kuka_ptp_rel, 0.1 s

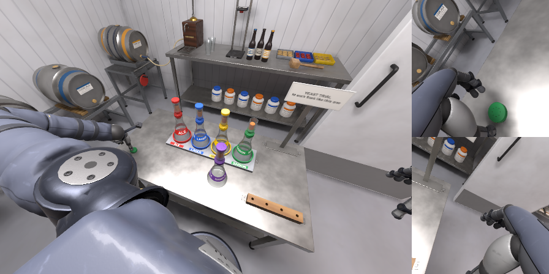R joints 91 64 -78 125 -115 82 -119, 499 -239 342, 0 0 -100, 100 0 0, 96, tips 15 -12 123, 21 106 124, 4 106 125, -13 107 122, -28 104 102. L joints 70 110 -120 101 30 -41 111, 216 694 70, 0 0 -100, -24 -97 0, 56, tips 15 -11 124, 24 -82 125, 7 -82 126, -10 -40 66, -21 -39 59. Torso joints 755. Head 39 48. Camera 111 50 685, 52 42 -75, 63 -78 0

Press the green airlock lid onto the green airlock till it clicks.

R: PTP_REL {A1 0.02, A2 -0.07, A3 0.00, A4 0.00, A5 -0.01, A6 0.06, A7 0.05}
L: PTP_REL {A1 -0.01, A2 -0.04, A3 -0.02, A4 -0.08, A5 0.04, A6 0.07, A7 -0.01}
L: GRIP(55.5)
